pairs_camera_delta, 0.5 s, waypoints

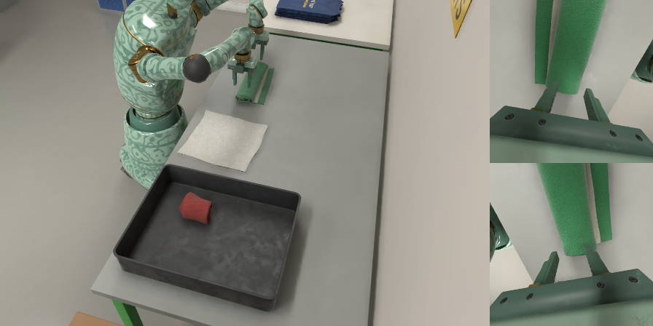R -11 -336 1685, -1 69 72, 97 19 -17, 50. L 46 -489 1829, -2 69 72, -97 -19 16, 50. Base. Camera 1063, 1 -69 -72

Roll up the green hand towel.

R: position x=-12 y=+29 z=+38 rotation rx=-3.6 ry=+9.1 rz=-8.6 | L: position x=-11 y=+30 z=+39 rotation rx=-2.9 ry=+9.6 rz=-9.3 | base forward=+0 left=+0 turn_left=+0.0
